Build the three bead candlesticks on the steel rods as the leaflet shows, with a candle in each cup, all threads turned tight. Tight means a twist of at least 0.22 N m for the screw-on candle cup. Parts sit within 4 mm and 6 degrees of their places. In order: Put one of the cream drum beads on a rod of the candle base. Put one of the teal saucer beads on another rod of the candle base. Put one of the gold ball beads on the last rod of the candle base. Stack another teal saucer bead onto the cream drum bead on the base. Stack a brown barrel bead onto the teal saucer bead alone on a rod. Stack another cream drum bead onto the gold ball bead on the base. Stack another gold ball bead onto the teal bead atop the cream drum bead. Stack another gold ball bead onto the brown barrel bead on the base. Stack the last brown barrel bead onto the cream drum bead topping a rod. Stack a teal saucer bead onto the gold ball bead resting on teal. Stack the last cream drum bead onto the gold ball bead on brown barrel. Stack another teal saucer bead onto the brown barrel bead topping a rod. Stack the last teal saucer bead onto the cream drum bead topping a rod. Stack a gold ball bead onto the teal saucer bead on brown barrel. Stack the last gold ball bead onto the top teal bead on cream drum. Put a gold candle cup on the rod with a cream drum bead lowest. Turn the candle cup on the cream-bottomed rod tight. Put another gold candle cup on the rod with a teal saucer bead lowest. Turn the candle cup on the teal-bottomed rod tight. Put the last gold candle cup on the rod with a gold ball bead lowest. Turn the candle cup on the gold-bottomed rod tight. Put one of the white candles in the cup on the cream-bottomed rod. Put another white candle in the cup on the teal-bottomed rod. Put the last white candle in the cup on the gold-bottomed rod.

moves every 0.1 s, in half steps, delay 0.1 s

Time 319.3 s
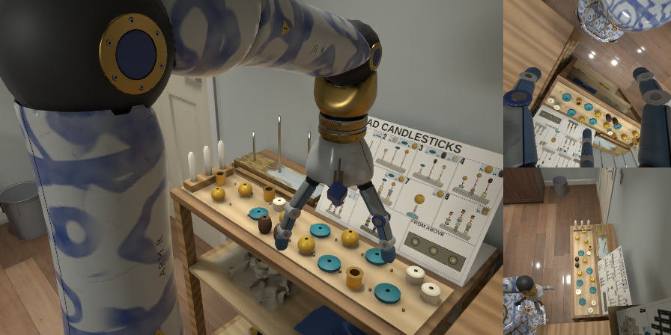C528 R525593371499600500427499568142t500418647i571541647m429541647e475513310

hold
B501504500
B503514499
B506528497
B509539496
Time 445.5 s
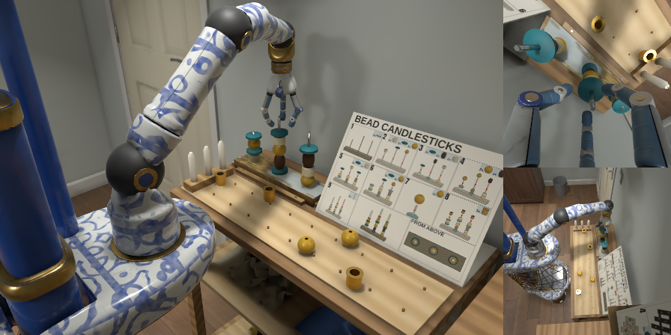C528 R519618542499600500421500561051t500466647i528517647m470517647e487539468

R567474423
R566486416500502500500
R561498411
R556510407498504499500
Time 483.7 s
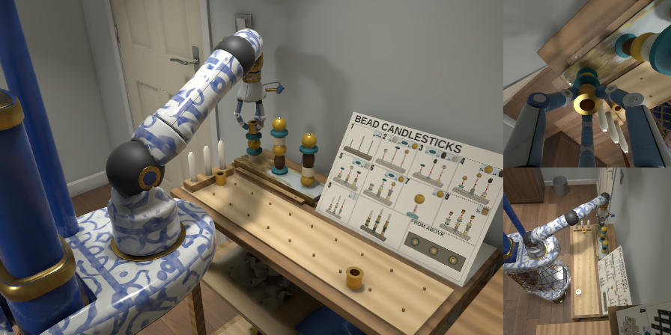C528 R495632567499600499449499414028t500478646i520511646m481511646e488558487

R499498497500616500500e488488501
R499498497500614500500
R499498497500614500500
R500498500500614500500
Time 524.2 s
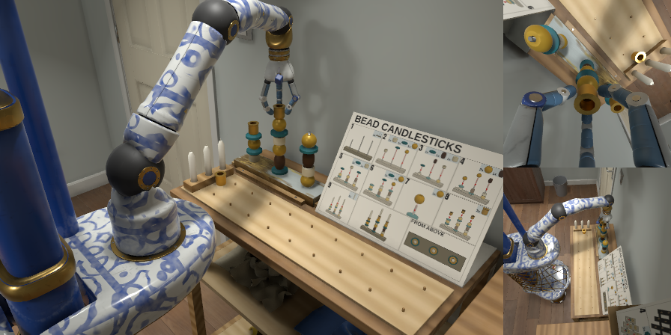C528 R516611545499600500411499546039t500473646i524514646m476514647e480537473

R500500500500388500500
R500500500500388500500
R498500499500388500500t500505500i496498500m505497499
R500500500500388500500
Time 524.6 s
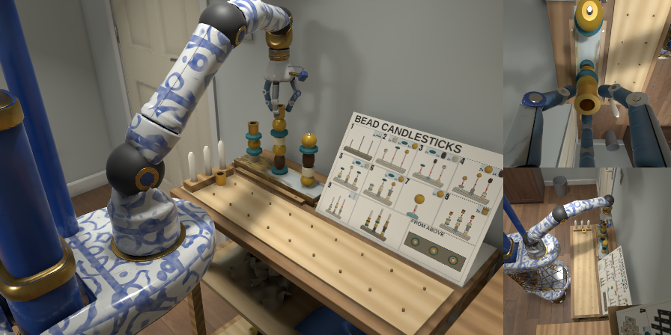C528 R516611545499600500406499467039t500473646i524514646m476514647e484538471

R500500500500412500500m505498500
R500500500502454501500t500499500i496498500m502500500
Rt500501500i499499500
Rt500507497i492495496m508496496
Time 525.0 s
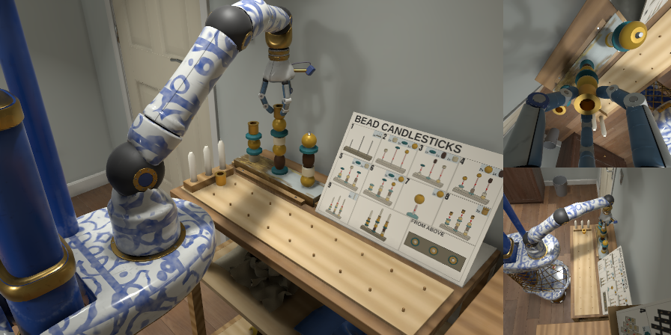C528 R515611545499600500442499419032t500475647i520512647m479512647e487539469

Rt500513495i486491493m515492493
Rt500516493i481489490m519489490
R500498500500508500500
R500498500500546500500
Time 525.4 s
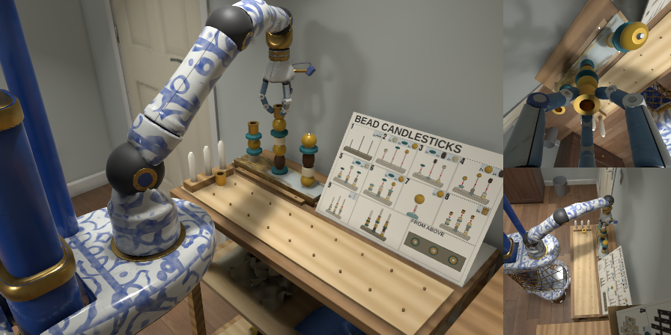C528 R516611545499600500441499419028t500478646i519511646m481511646e487539469

R500498500500586500500t500514494
R500498500500608500500
R500498500500612500500
R500498500500614500500
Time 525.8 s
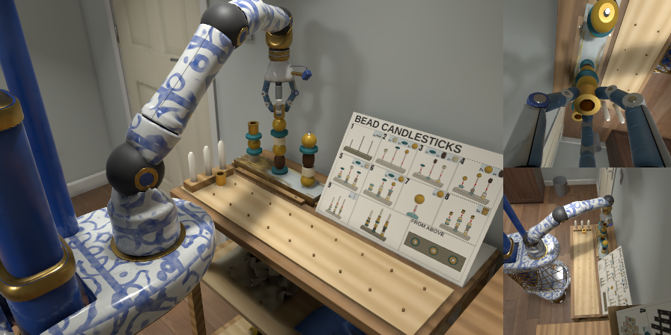C528 R516611545499600500405499468028t500478646i519511646m481511646e484538470

R500498500498614499500
R500498500498614499500
R500498500500612500500
R500498500500612500500
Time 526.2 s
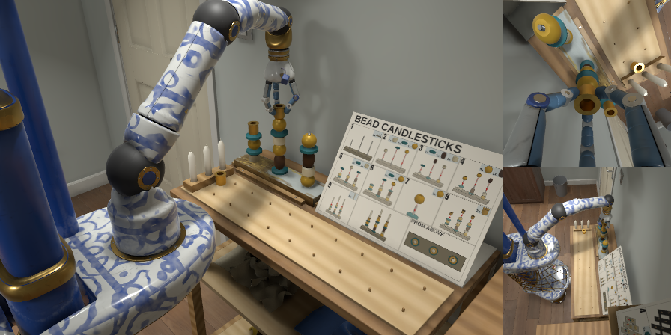C528 R516611545499600500412500547028t500478646i519511646m481511646e480537473

R500498500500614500500
R498498499500614500500
R498498499500612500500i481491491m516489491
R500498500500612500500
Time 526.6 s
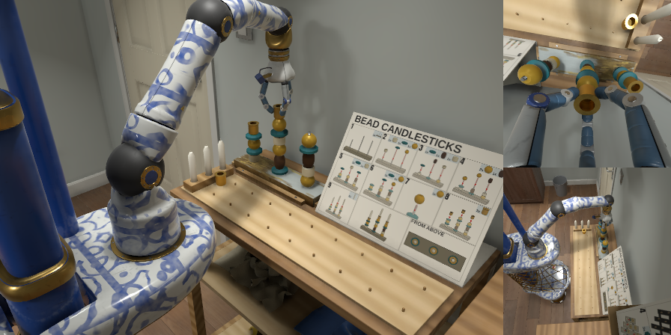C528 R516611545499600500474500597028t500478646i519511646m481511646e476536475

R500498500500614500500
R500498500500614500500
R500498500500614500500
R498498499501614498500
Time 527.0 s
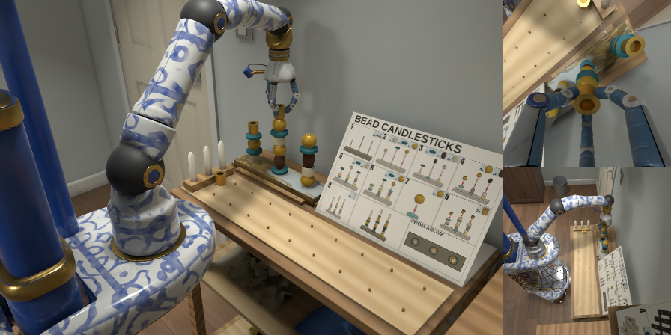C528 R516611545499600500553501585028t500478646i519511646m481511646e473536477

R498498499501612498500
R500498500500612500500
R500498500500612500500
R500498500500614500500
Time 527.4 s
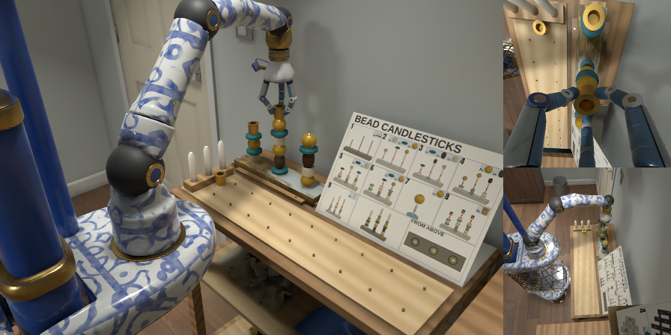C528 R516611545499600500600501510028t500478646i519511646m481511646e469535480

R500498500500614500500
R498498499500614500500
R498498499500612500500
R501498498500612500500
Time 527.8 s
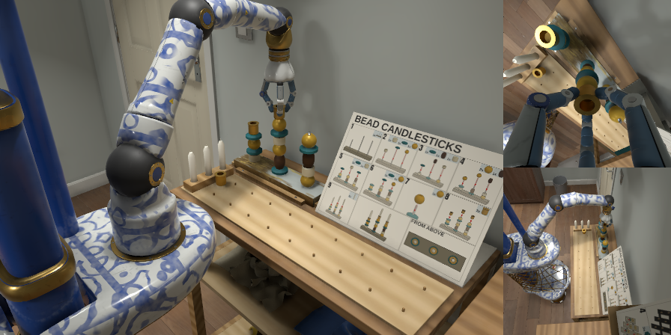C528 R516611545499600500575501434028t500478646i519512646m481511646e465536482

R500498500498614499500
R498498499498614499500
R498498499500614500500t500511495i486493493m514492493
R500498500501612498500t500504499i495498498m505497498
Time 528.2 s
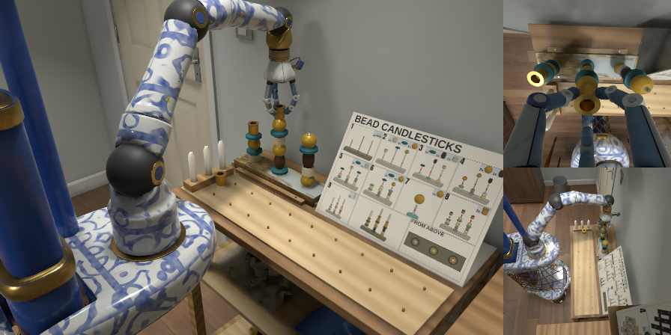C528 R516611545499600500503500400028t500478646i519511646m481511646e462537485

R500498500500598500500t500499500i500501500m499500500
R500498500500522500500t500499500i501501500m499500500
R501500498500440500500t500498500i501501500m498500500
R499500497500396500500t500498500i501501500m498501500
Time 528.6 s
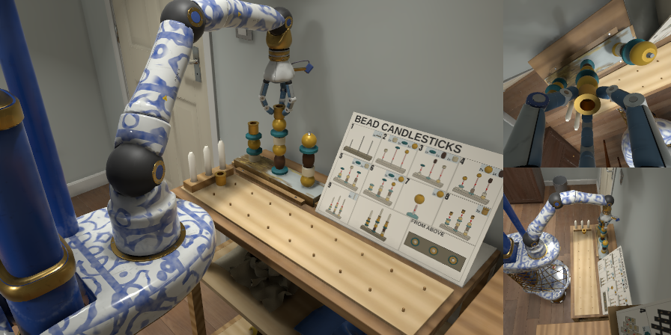C528 R516611545499600500484500401033t500476646i521513647m479512646e461537486

R500500500500388500500t500497500i502500500m498502500
R500498500500386500500
R500498500500386500500i502500500
R500498500500386500500
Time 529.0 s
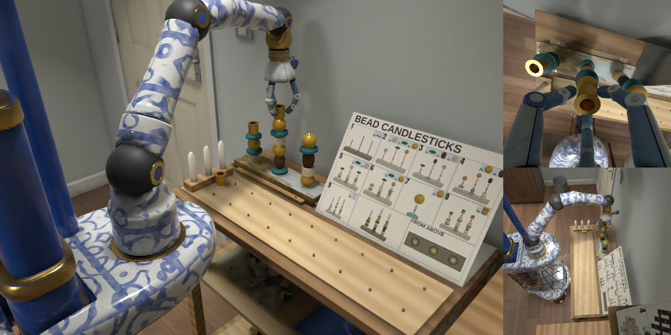C528 R516611545499600500553500415037t500473647i522513647m477514646e464536484

R500500500500388500500i501501500m499500500
R500500500500388500500
R501500498500388500500t500499500
R501500498500386500500i501500500
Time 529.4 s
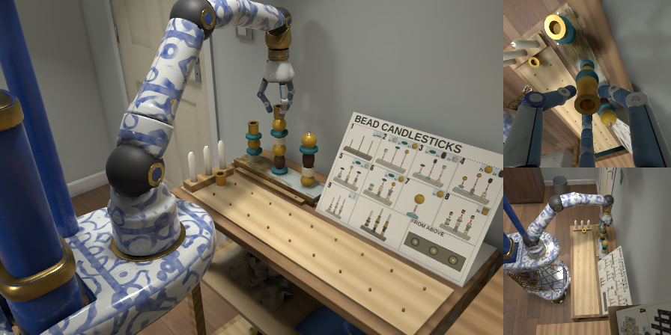C528 R516611545500600500598500480039t500473647i523514647m476514647e467535481

R500500500499386502500
R499498502499388502500
R500500500500388500500
R498500499500388500500
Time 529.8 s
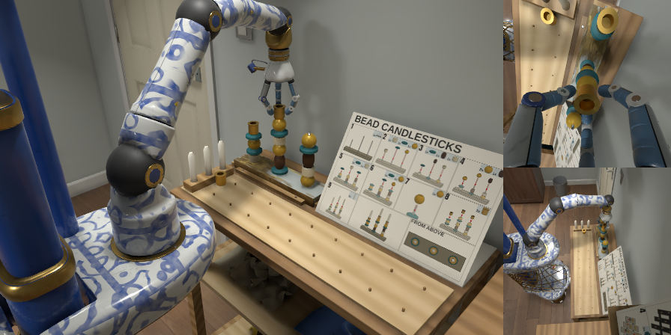C528 R516611545499600500582501558040t500472647i524514647m476514647e470535479

R500500500500386500500
R502498501500386500500
R500500500500388500500
R498500499499388502500
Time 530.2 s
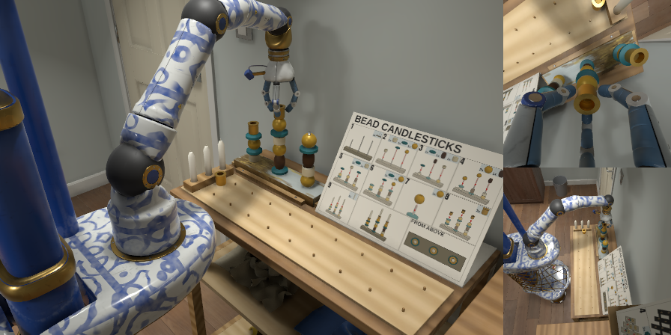C528 R515611545500600500504500600040t500472647i524514647m476514647e475535476

R500500500499386502500
R503500499500386500500
R501498498500388500500
R498498499500388500500
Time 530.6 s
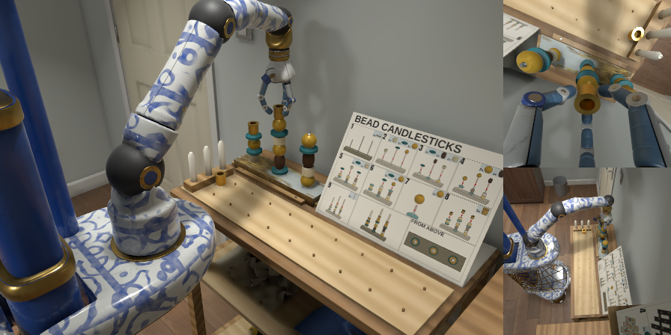C528 R516611545499600500437499578040t500472647i524514647m476514647e477536474

R500500500500388500500
R500500500500386500500
R500500500500386500500
R500500500500388500500e524510487
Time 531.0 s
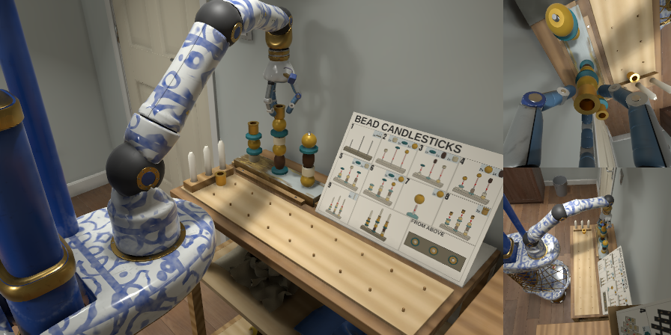C528 R515611545499600500400499507040t500472647i524514647m476514647e481537472

R500500500500388500500t500503500i497499500m502499500
R501498498500388500500t500505500i495497500m504498500
R500500500500394500500m504498500
R500500500500432500500t500505500i495497500m504498500
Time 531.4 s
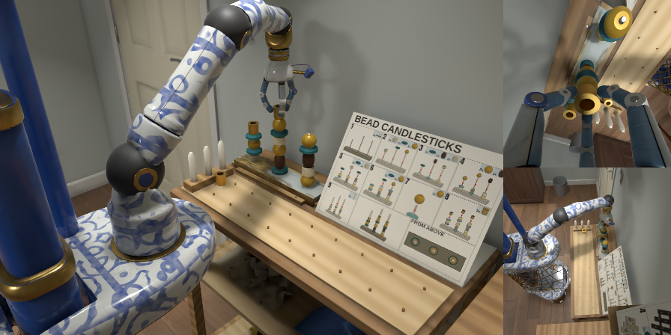C528 R515611545499600500426499433034t500475647i521512647m478512647e486539470

R500500500500474500500t500500499i499499500m502499500
Rt500506498i492495497m508496497
Rt500511495i485491492m515492493
Rt500516493i480487488m520490489
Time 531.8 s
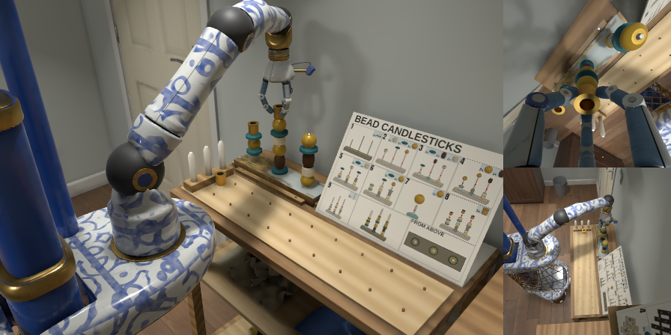C528 R516611545499600500441499419031t500476646i520512647m479511647e487540469

Ri481488489
R500498500500524500500
R500498500500568500500t500514494
R500498500500600500500m518490491
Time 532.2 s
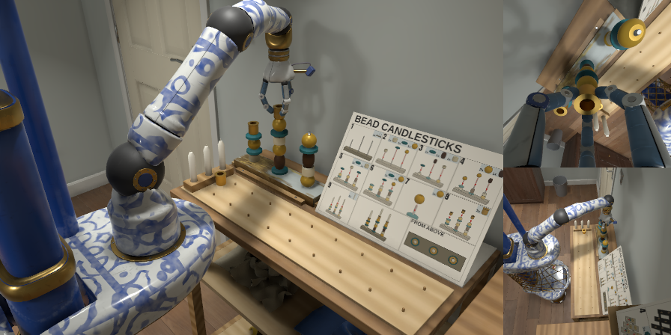C528 R515611545499600499432499427029t500478646i520511646m481512646e487540470

R500498500500612500500
R500498500500612500500
R501498498500612500500i480490490m516489491
R501498498500612500500
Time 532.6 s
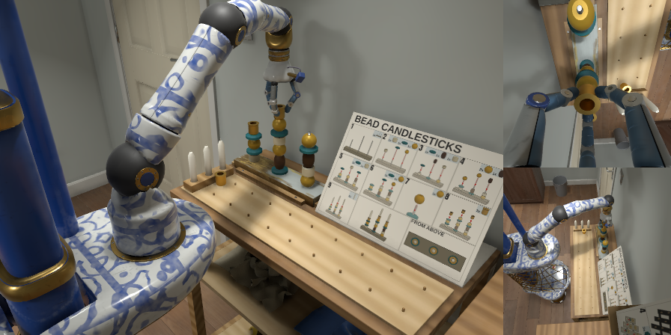C528 R515611545499600500400499498029t500478646i520510646m482512646e483538471

R500498500500614500500
R500498500500614500500
R498498499500612500500
R498498499500612500500
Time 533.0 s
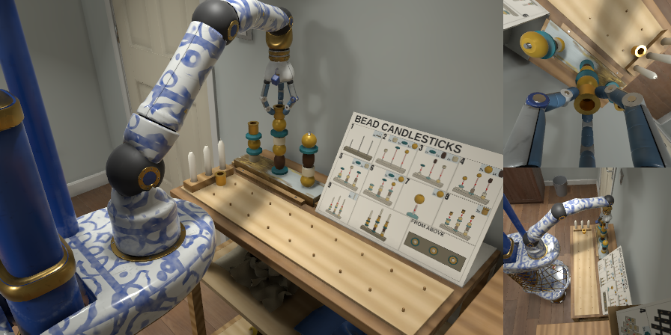C528 R516611545499600500430499571029t500477646i520510646m481511646e479537473

R498498499500614500500
R500498500500614500500i480491490m516489491
R500498500500614500500
R498498499500614500500
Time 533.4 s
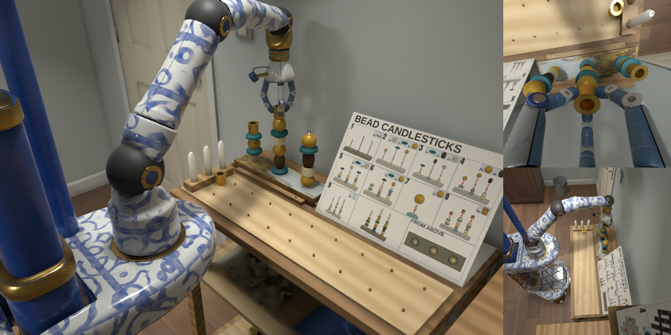C528 R516611545499600500504500600029t500477646i520511646m481511646e476536475

R498498499500614500500
R498498499500612500500
R500498500500612500500
R500498500500612500500
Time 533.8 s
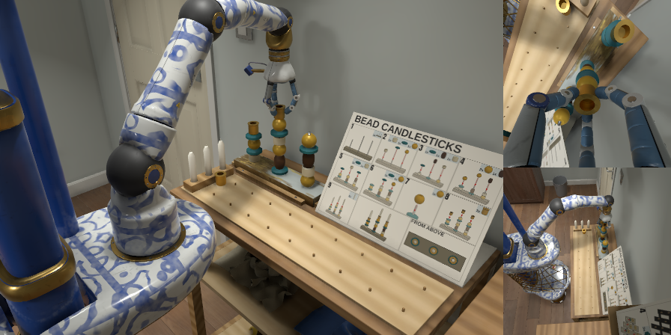C528 R516611545499600500576501565029t500478646i519511646m481511646e472535477

R498498499500614500500
R498498499500614500500
R500498500500614500500
R500498500498614499500
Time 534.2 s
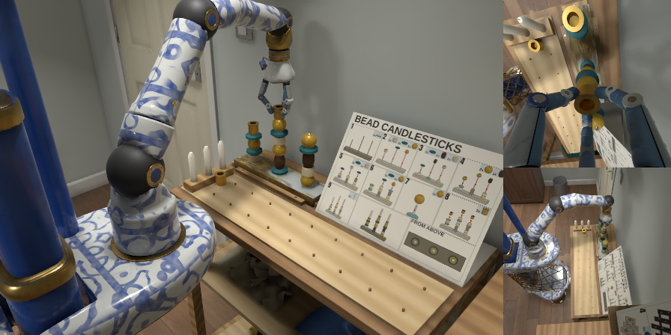C528 R516611545499600500599501489029t500478646i519511646m481511646e469535480

R500498500498612499500
R498498499500612500500
R498498499501614498500
R500498500500614500500
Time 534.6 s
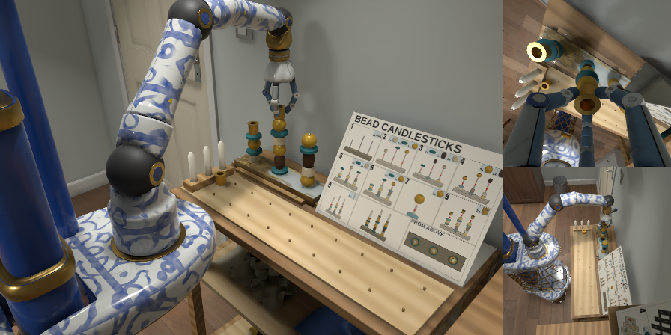C528 R516612545499600500552501414029t500478646i520511646m481511646e464536483

R500498500500614500500
R500498500500612500500t500507497i489495495m509494496
R498498499498612499500t500499500i500499500m501500500
Ri501500500m499500500
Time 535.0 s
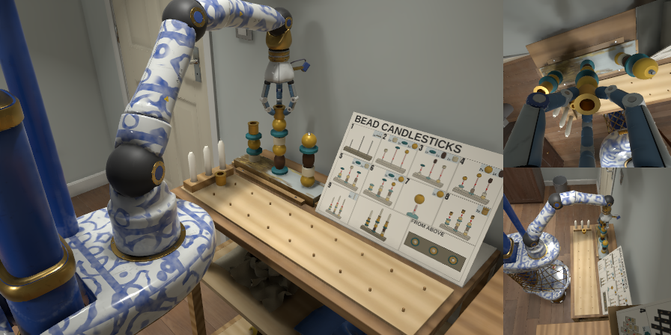C528 R516611545499600500473500404030t500477646i520511647m481512646e461537486

R500500500500480500500t500499500i501501500m498501500
R501500498500414500500t500499500i501502500m498501500
R501500498500390500500t500498500m498501500
R500500500500388500500
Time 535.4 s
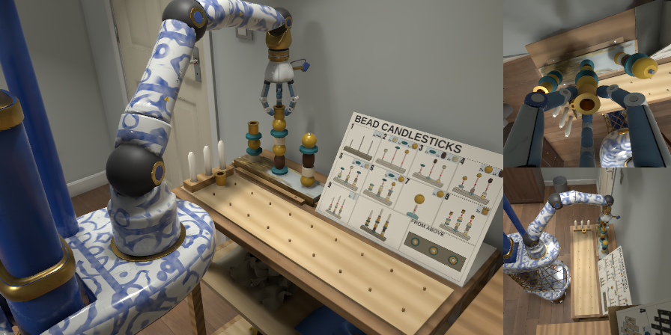C528 R516611545499600500503500400034t500475646i522513647m479513646e462537485

R500500500500390500500i502501500
R500498500500390500500t500499500m499501500
R500498500500388500500t500499500m499501500
R500500500500388500500t500499500m499501500
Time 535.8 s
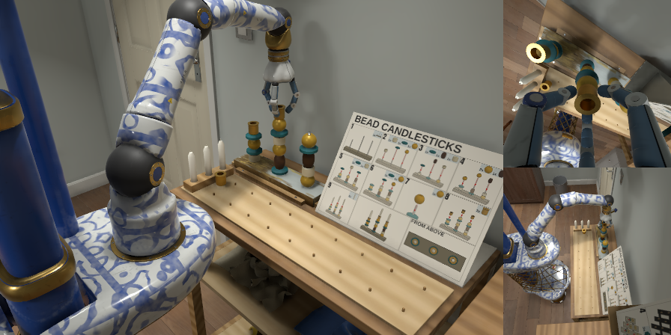C528 R515611545500600500574500433037t500473646i524514647m477513646e465536482

R500500500499390502500
R500500500499390502500t500499500m499500500
R500500500500390500500
R500500500500388500500
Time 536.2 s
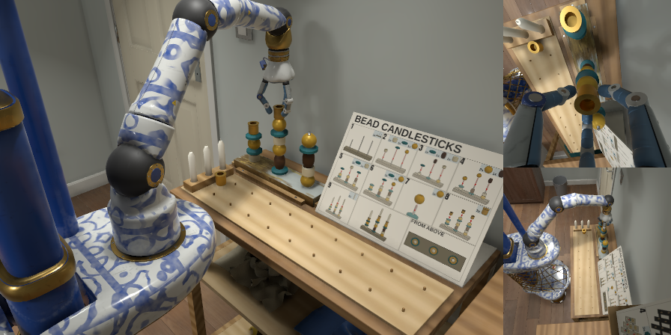C528 R515612545499600500600501506039t500472646i524514647m476514646e469536480

R500500500500388500500
R501500498500390500500
R501500498500390500500
R500498500499390502500
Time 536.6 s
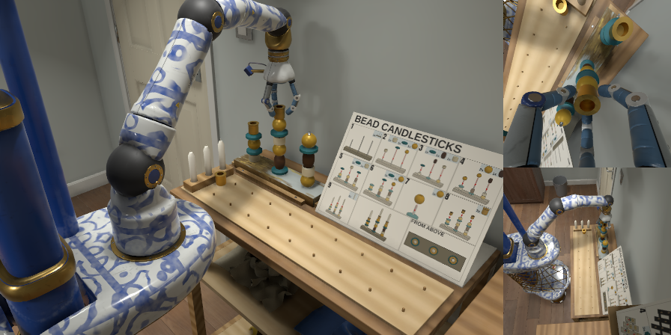C528 R515612545500600500565500576039t500472646i524514647m476514646e472535478

R500498500499390502500
R500500500500390500500
R500500500500388500500
R500500500500388500500
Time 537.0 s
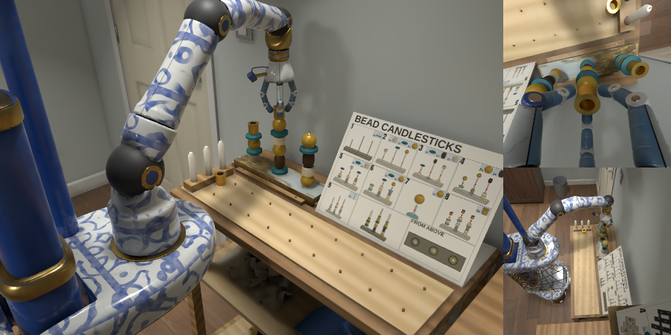C528 R515611545499600500480500598040t500472646i524514647m476514646e476536475

R500500500500390500500
R500500500500390500500
R500498500500390500500
R500500500500388500500t500504500i495497499m504498500
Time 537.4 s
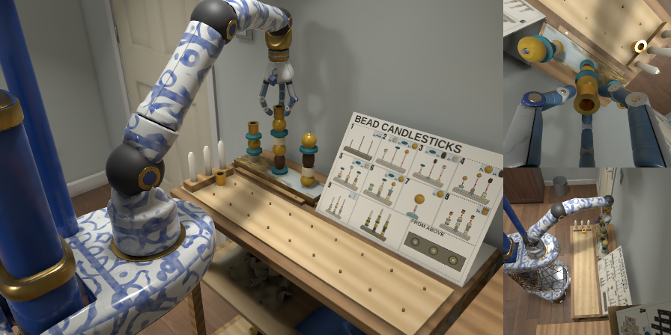C528 R515611545499600500422499562040t500472646i524514647m476514646e479536473

R499500497500388500500
R500500500500414500500t500504500m504498500
R500498500500456500500i496498500m504498500
Ri497499499m503498499
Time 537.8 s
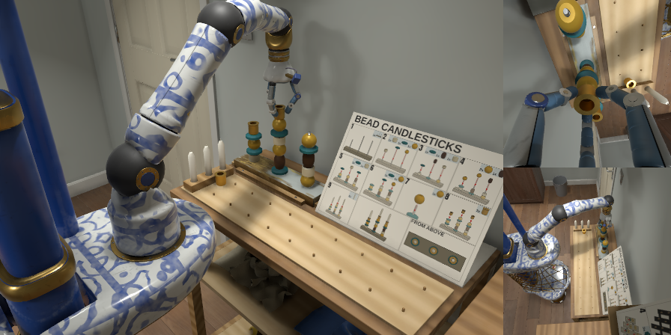C528 R515611545499600500400499499032t500476646i521512646m479512647e482538471

Rt500507497i490494495m510495495
R500500500t500513495i484490492m516491492
Rt500510496i488492494m513493494
R500498500500508500500i488492494
R500498500500546500500
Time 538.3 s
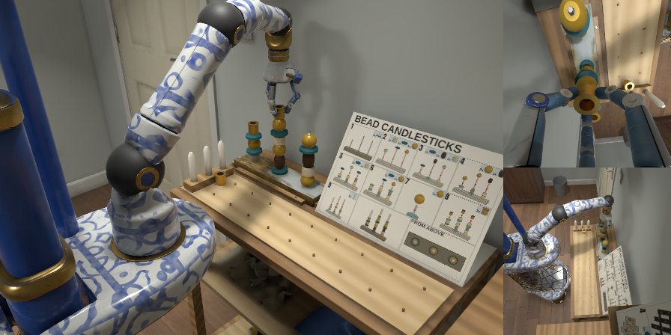C528 R515612545499600500400499498029t500477646i519511646m481511646e482538471

R500500500500586500500
R500500500500608500500t500510496i487492493
R501498498500614500500t500511495i485491492m514492493
R501498498500614500500t500513494i483490491m516491492
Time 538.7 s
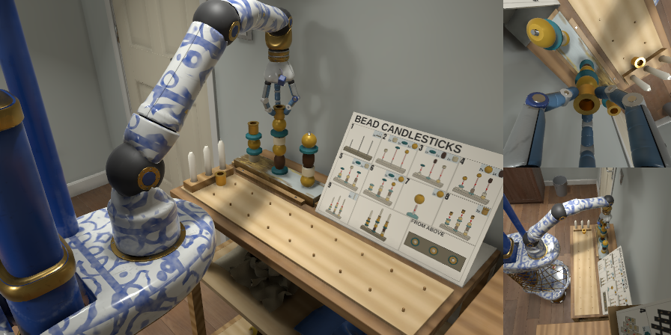C528 R515612545499600500417499555029t500477646i519511646m481511646e480537473

R500498500500610500500t500513494i482490490m517490491
R500498500500590500500m516489491
R498498499500568500500
R499498497500558500500t500511495i485492492m513491493
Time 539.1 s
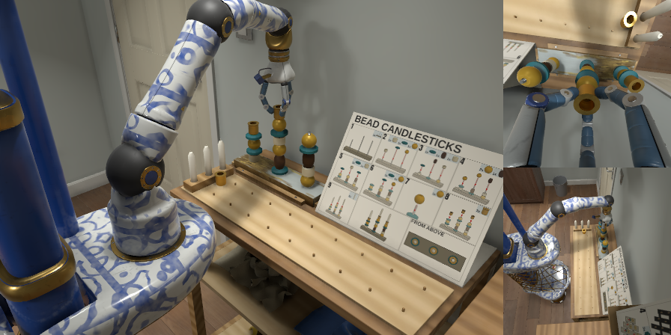C528 R516612545499600500473500596028t500477646i519510646m481511646e477536475

R499498497500556500500t500509497i488493494m511493495
R500498500500554500500
R500500500500554500500i487493494
R498500499500554500500
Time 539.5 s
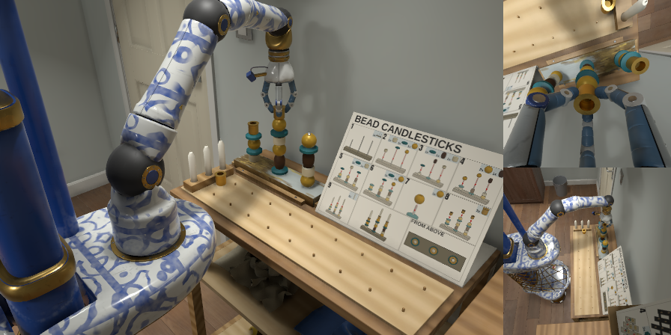C528 R516612545499600500513500599029t500477646i520510646m481512646e475536476

R498498499500554500500
R500498500500556500500t500510496i486493493m511491494
R500500500500556500500t500511495i484492492m513489493
R498500499500554500500t500513495i482491491m515488492
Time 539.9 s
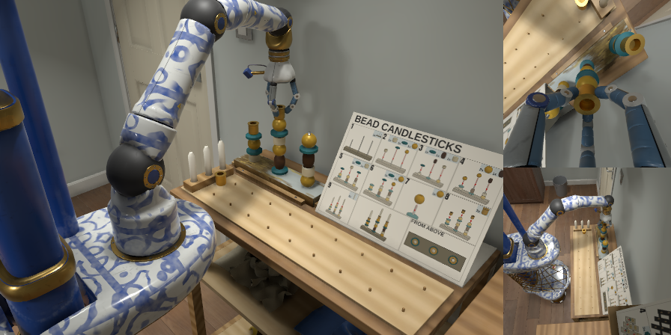C528 R516612545499600500555501584029t500477646i520510646m482512646e473536477

R498498499500554500500t500513494i481491490m515488491
R498498499500556500500
R498498499500556500500m515487491
R498498499500556500500
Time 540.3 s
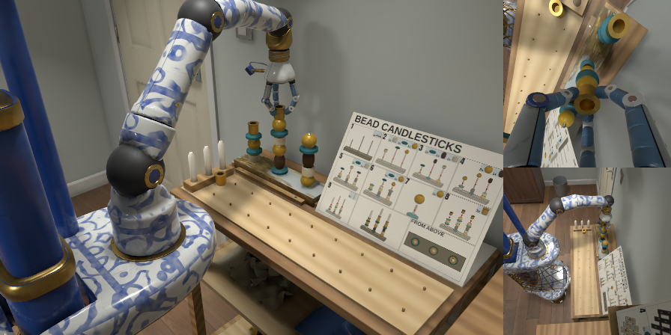C528 R516612545499600500580501560028t500478646i520510646m482512646e471535478

R498498499500556500500i480492490m514486491
R497498501500556500500
R497498501500552500500i479494490
R497498501500540500500
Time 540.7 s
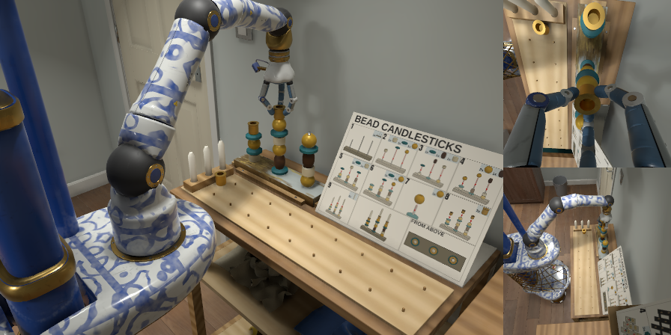C528 R516612545499600500597501525028t500478646i521509646m483513646e470535479

R500498500500528500500m512484491
R500498500500522500500i478495490m512482491
R498498499500520500500
R499498497501520498500i479498491m512480491
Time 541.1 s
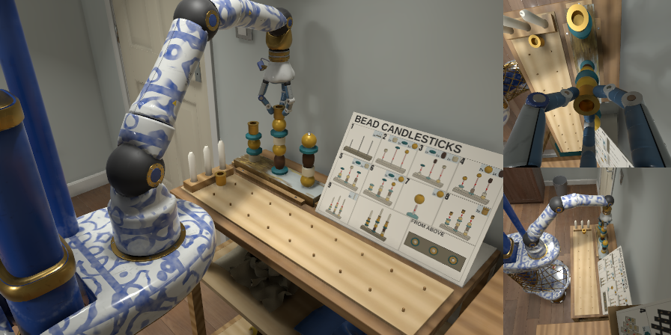C528 R515612545499600500600501504028t500478646i520507645m483515646e469536480

R499498497501520498500i479500491
R501498498500520500500i478501491m511478490
R500498500500520500500
R500500500500520500500t501514494i478502491m510476490
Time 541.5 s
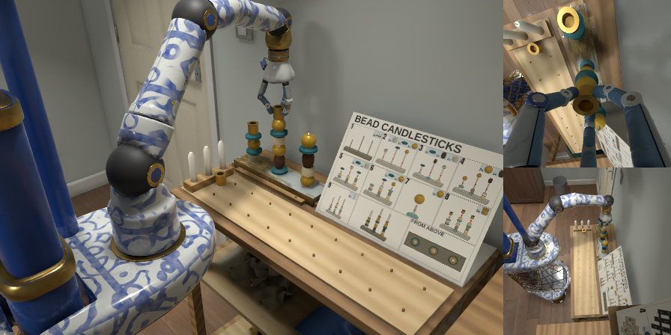C528 R516612545499600500600501490028t500476646i517510645m484515646e468536480

R498498499500520500500t501515494i482497492m509476491
R498498499500520500500
R498500499500520500500
R500500500500498500500
